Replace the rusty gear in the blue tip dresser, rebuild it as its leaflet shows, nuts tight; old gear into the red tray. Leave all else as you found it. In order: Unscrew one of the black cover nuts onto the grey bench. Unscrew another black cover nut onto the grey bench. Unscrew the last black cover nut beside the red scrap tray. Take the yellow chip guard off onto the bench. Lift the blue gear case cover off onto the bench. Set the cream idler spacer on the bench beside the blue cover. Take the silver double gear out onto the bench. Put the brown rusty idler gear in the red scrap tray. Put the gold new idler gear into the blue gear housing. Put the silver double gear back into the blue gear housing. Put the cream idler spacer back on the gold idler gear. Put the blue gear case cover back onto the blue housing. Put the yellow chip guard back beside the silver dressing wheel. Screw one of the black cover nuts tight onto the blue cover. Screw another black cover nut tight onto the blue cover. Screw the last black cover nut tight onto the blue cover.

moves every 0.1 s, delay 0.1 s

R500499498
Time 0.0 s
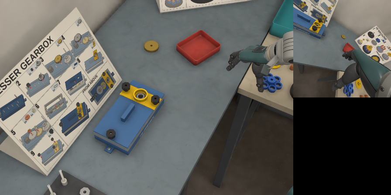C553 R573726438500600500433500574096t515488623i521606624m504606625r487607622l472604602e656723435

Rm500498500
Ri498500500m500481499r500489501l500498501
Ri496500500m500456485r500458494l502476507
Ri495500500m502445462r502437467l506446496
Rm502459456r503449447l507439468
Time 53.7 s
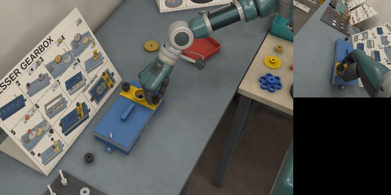C553 R506744432500600500428500431009t517530624i515565625m507545562r490543556l478542551e598667459

R501499498500447500500e461512495
R500498498500442500500
R500498497500440500500
R501499497500440500500
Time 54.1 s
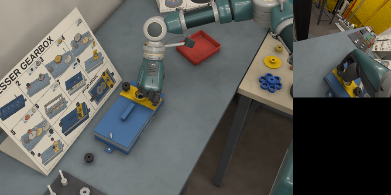C553 R506744433500600500497500400009t516531624i515565625m507545562r490543556l478542551e583673458

R501499497500441500500
R501498497501441500500
R501498497502440500500
R501499497502440500500
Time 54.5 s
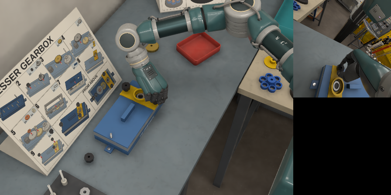C553 R506744432499600499575500434009t516530624i516565625m507545562r490543556l478542551e564676451

R501499498502442500500
R501498498501460499500
R501498498501483499500
hold
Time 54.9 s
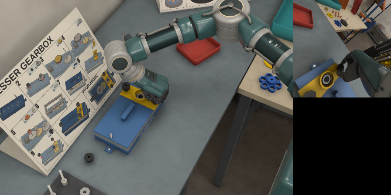C553 R506744432500600499600500496009t517530624i516565625m507545562r490543556l478542551e556675446

hold
R501499498500500500500
hold
hold
Rt502541479
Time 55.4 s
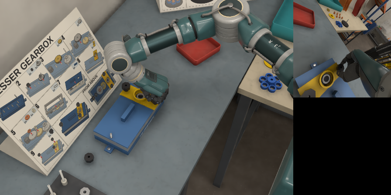C553 R506744432501600498600499497009t517530624i516565625m507545562r490543556l478542551e556675445

Rt500530487i505468486
R501499498502502501500t500509498i501490498
R501499498502505501500t500499500i500501500e499494500
R501499498502512500500t500499500i499501500
R500499498502523500500t500499500i500502500e502498502
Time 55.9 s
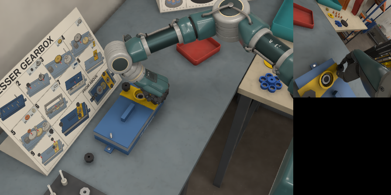C553 R506744432500600499600500493012t517528625i516565626m507545562r490543556l478542551e556674445

R501500500501538500500i500502500
R501499501500550501500t499494499i500506499m500499502r500499502l500499501e518505512
R501500501500555500500t499492499i500508499m500499506r500500504l501498503
R500499500500556500500t499493499i499505500m500500507r500499503l501498506
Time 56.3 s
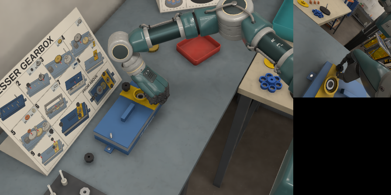C553 R506744432500600500584500445017t516525625i516569625m507544563r490542557l478542551e560675448

R500499499500556500500t499498500i499501500m500500506r500499506l500499504
R500499499501557501500m500500506l500500502
R501500500501557501500i500499500r500499505l500500502e551499517
R501499500500557501500t500501500r500500502
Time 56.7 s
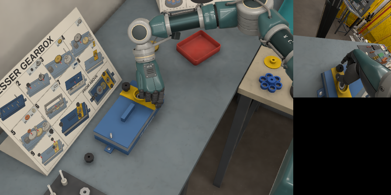C553 R506744432501600500516500401024t515519624i515573625m507544571r490541563l478540556e576677455

R500499499500557501500r500500502e549492510
R500499499500555501500m500500501l501500501
R500499499500547501500l501500501
R501500499500540501500
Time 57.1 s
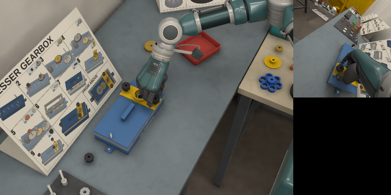C553 R506744432501600500439501421023t515520624i515573625m507543574r490541566l478540558e596674460

R500500499501536501500l500499501e515485500
R500500499501533501500
R500499498500531501500
R501499498500530500500e504493500
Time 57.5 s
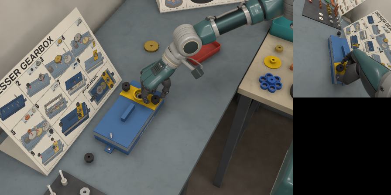C553 R506744433500600501407501464023t515520624i515573625m507543574r490540566l478539559e603668460

R501499499500531500500
R500499499500533500500
R500500499500536501500
R500499499501540501500e483504500
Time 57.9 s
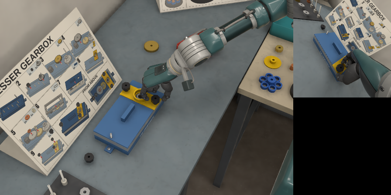C553 R506744432501600499400501509023t515520624i515573625m507543574r490540566l478539559e603668460

R500499499501547500500
R499499498500553500500
R500500498500556500500e451506492
R501499498500556500500
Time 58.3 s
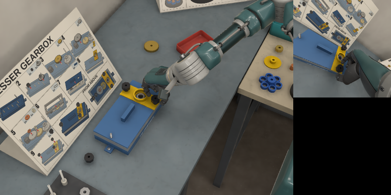C553 R506744432500600499428501569023t515520624i515573625m507543574r490540566l478539559e591670459

R501499498500556499500e450506485
R501500497500557499500
R501500497500557498500e457504482
R502501497500556498500
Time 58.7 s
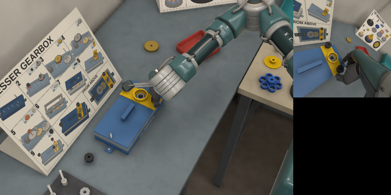C553 R506744433498600500502501600023t515520624i515573625m507543574r490540566l478539559e571673453

R501499497500556499500
R502500496499551499500
R501499498499531499500
Re485458490
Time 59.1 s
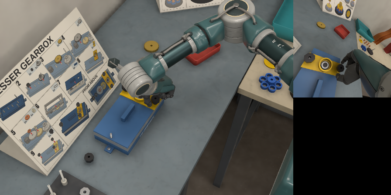C553 R506744432500600500574500568023t515520624i515573625m507543574r490540566l478539559e559679448

R500499498
hold
hold
hold
